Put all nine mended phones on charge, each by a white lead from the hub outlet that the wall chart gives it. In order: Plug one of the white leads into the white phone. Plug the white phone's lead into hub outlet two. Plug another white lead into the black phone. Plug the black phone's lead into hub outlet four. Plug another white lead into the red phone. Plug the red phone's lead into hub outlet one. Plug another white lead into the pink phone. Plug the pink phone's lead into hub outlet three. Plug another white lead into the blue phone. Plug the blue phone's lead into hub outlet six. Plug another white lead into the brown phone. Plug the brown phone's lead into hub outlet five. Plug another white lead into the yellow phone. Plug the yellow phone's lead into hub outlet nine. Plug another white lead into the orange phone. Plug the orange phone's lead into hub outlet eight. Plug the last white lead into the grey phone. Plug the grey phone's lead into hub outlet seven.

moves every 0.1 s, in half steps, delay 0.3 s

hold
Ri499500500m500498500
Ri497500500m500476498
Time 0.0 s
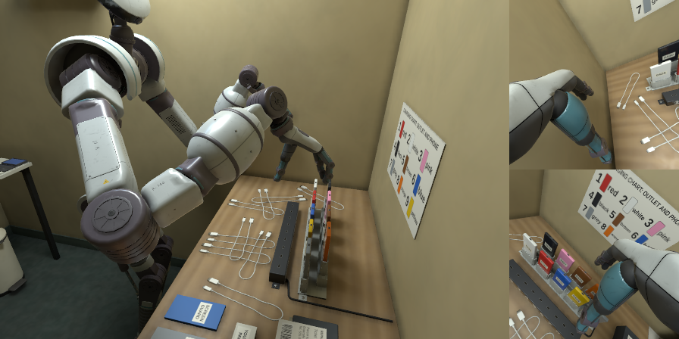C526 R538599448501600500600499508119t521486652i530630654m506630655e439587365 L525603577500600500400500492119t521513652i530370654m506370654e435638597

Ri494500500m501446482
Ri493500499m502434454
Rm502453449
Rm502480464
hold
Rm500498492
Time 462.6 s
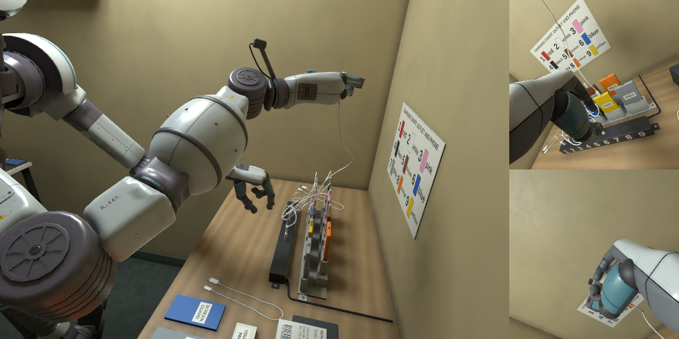C526 R553527433565500576576500435002t524542633i527573635m509555579e438575325 L506623445533594493405532498014t521466653i523418655m508445592e389635522

R479534521500508500500e493558537 L475490536443502494500
R481534523500508500500e495550535 L475490536442502492500
R481532523500508500500 L475488536440500493500
R479534523500508500500 L475490536440502493500
R477536522500508500500 L478492531440502493500
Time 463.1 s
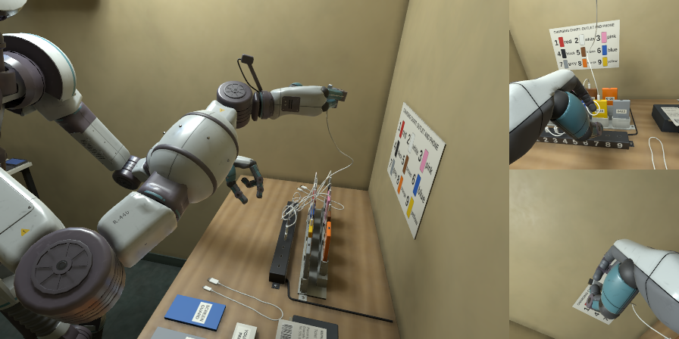C526 R547535439570500571571500430002t524542633i527573635m509555579e437586332 L499619452537576446407533483014t521466653i523418655m509446593e366642531

R473540522500508500500 L486492530440502493500
R469546523500510500500e480564543 L494494527440502493500
R463548524500512500500e476570546 L501494524440502493500
R459554522500512500500e477556534 L507496521441502494500
R460550520500512498500e479542525 L511492519445502494500
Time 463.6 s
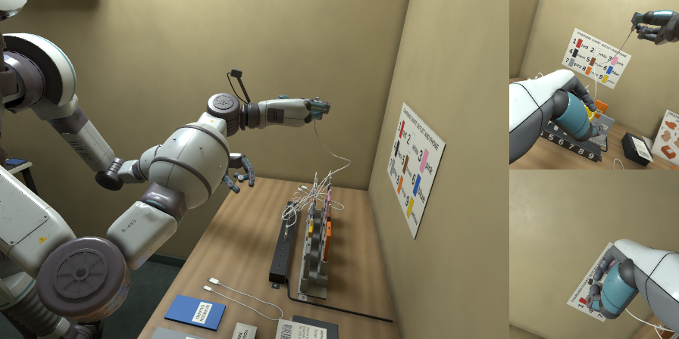C526 R541545444575500566566500425002t524542633i527573635m509555579e435597340 L493613459539534414409525468014t521466653i523418655m509446593e348644536

R462550518500510500500e479538523 L512494516447500494500e547424612
R460554520500510500500e477538524 L515498518447500496500e564416604
R457556522500512500500e478540527 L513496518445502494500e562438564
R455558523500512500500e476540528 L512494516443502494500e551474517
R456560520500512500500e474542528 L512492510443502494500
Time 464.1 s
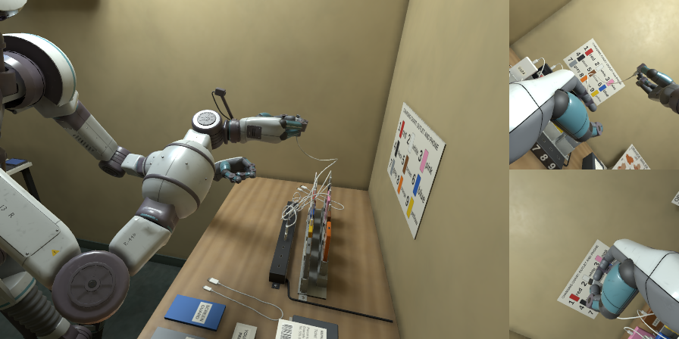C526 R530559449582500558558500418002t525542633i527573635m509555579e429610348 L495609463538484409409512460014t521466653i523418655m509446593e355630558

R456556518500512498500e474538528 L513488506444502492500
R458556518500510500500e473536526 L514488502445502494500
R466554517500508500500e477530522 L517486491449502495500
R474548514500508500500e480524517 L519482481453502495500
R483538509e478522513 L520478469461500496500
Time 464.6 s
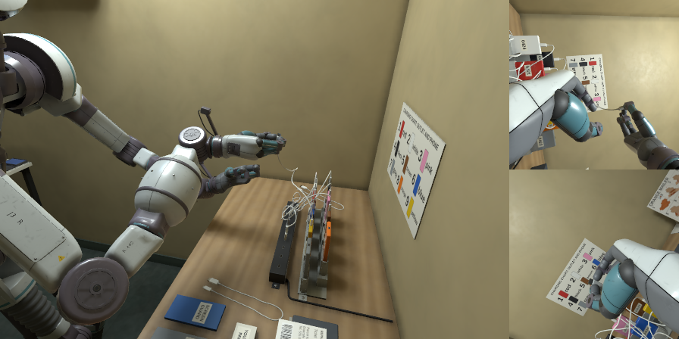C526 R518574454588500548548500412002t524542633i527573635m509555579e422620355 L498604468534438429409496460014t521466653i523418655m509446593e365630554

R492530503e475524512 L519480463471500498500
R498522500e477524511 L515486467482500499500
R498514500e479520511 L511490478488500500500
R500504502e485512508 L504492489494500499500
Re495504505
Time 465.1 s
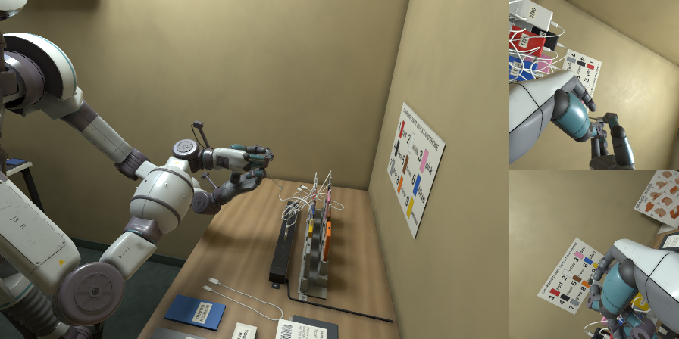C526 R513585456590500545545500410002t524542633i527573635m509555579e415627359 L503599463530416456408486464014t521466653i523418655m509446593e373637537

hold
hold
hold
hold
hold
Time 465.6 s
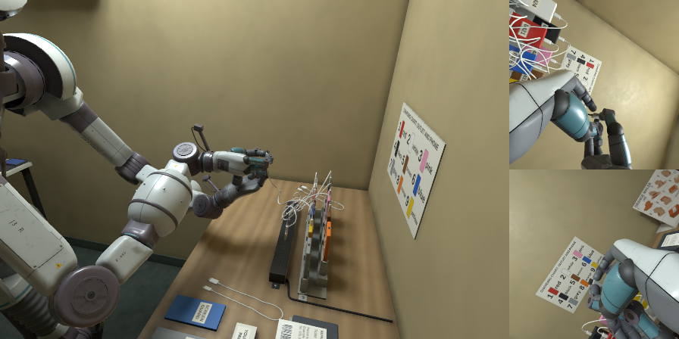C526 R513586457589500545545500411002t524542633i527573635m509555579e414629360 L504597461529414459408485465014t521466653i523418655m509446593e373638534

L508502501500500502500i499500500
L518502499501498504500t500497500i500503500
L527496492501498506500t500496500i500504500
L530492485499498506500t500496500i500504500
L524484484t500497499i500503499
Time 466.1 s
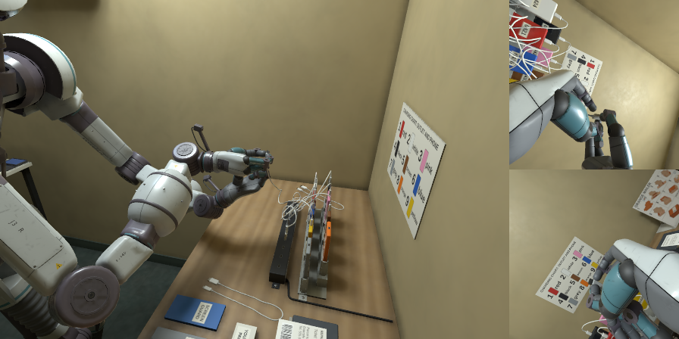C526 R513586457589500545545500411002t524542633i527573635m509555579e414629360 L506598461531414459408484464013t521466653i523418655m509446592e374638533

L514480484500500502500t500501500i500501500
L507482491t500499500i500502500
L501488496t500493498i501508498m500500497
Lt501487496i502515495m500501496
Lt500503501i500499501m500500501
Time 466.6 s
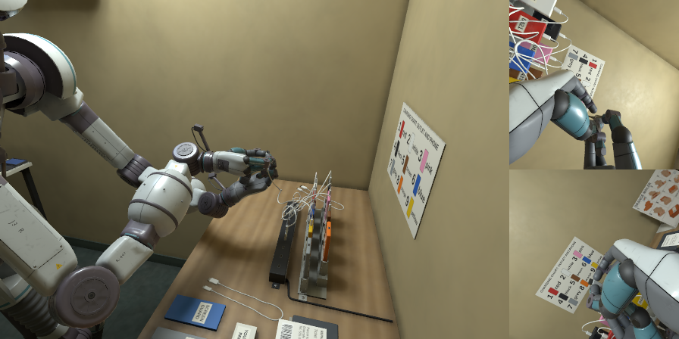C526 R513586456589500545545500411002t524542633i527573635m509556578e414628360 L512594458534415459409481464006t522460652i523422655m509446592e378638529

Lt500507502i499493502
Lt500503501i500497501m500499502
Lt499505502i499497501m500500501
Lt499505502
Lt499506502
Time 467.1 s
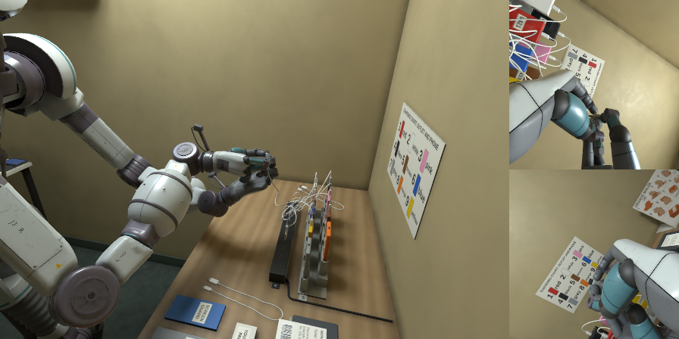C526 R513586457589500545545500411002t524542633i527573635m509556578e414629360 L512593457534415459409481464002t522458652i524425654m509446592e378639529

Lt500506501
Lt500506501
Lt500506501
L500498498
Lt499507501
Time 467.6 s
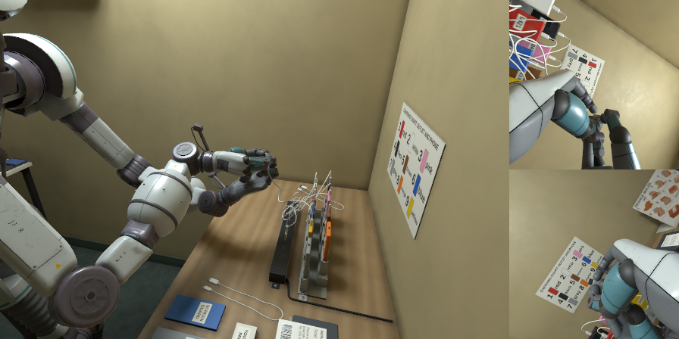C526 R513586456589501545545500411002t524542633i527573635m509556578e414628360 L512593457534415459409481464005t522460653i523423655m509446593e378638529

hold
hold
hold
hold
Lt500507501
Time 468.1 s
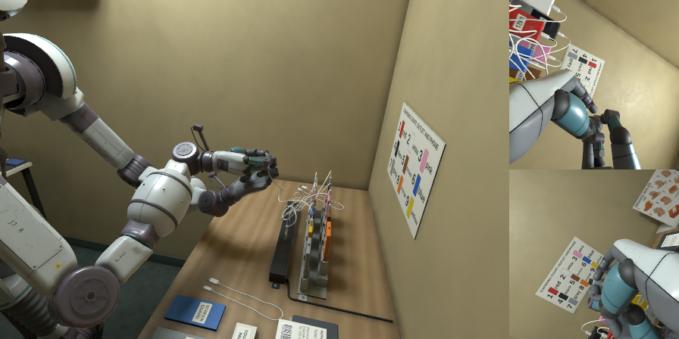C526 R513586456589501545545500411002t524542633i527573635m509556578e414628360 L512593458534415459409481464006t521461653i523423655m509446593e378638529

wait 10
Lt499507501
hold
Lt499507500
hold
hold
Lt499507501
Lt499504501i500503500
L497502494t500499501i501506500
L495504495t500498501i501506500
L497504494t500498501i501507500
Lt499498501i501506500
Lt499497501i501505500
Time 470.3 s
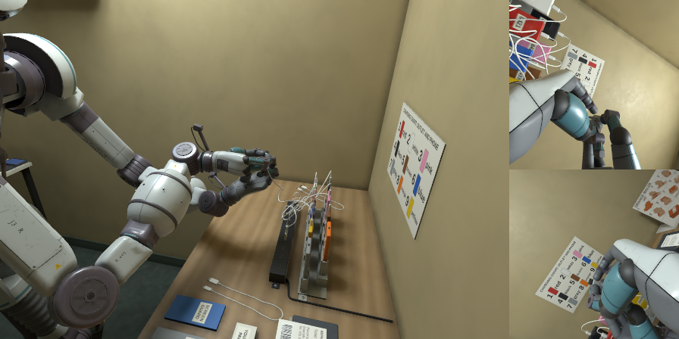C526 R513586456589501545545500411002t524542633i527573635m509556578e414628360 L512593457533415459409481464002t522459653i524426655m509446593e378639528

Lt499496500i500501499
Lt499499500i500502499
Lt500495498i501509497m500500499
R500500500 Lt501491497i502514496m500500496
Lt501488496i503516495
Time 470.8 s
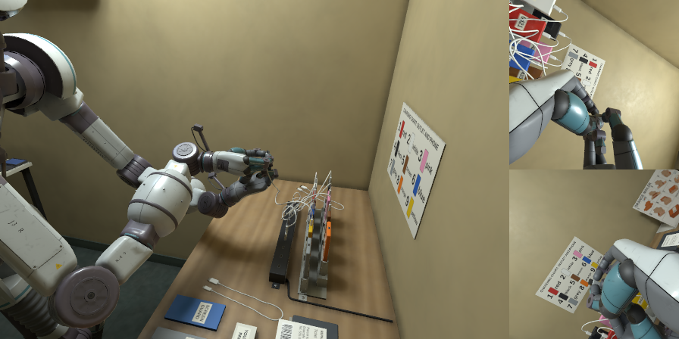C526 R513586457589500545545500411002t524542633i527573635m509556579e414629360 L511594457534415459409481464000t522455654i524430656m509446593e378639528

Lm500500496
Lm500500496
Lm500500496
Lm500500496
hold
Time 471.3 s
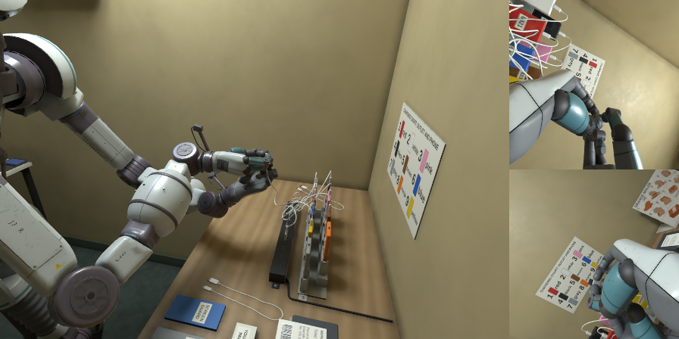C526 R513586457589500545545500411002t524542633i527573635m509556579e414629360 L511594457534415459409481464000t522455653i525432656m509446588e378639528

Lm500500496
hold
Lm500500497
Lm500499498
hold
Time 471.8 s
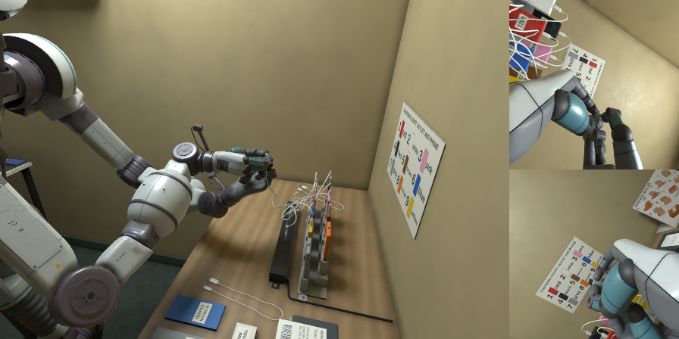C526 R513586457589500545545500411002t524542633i527573635m509556579e414629360 L511594457534415459409481464000t522455653i525432656m509446582e378639528

Rt501506497i501494497 Lt501487496i502516495m500499499
Rt500502499i500498499 Lt501486495i502518494
Rt500499500i500501500
hold
Rt500499500i500501500
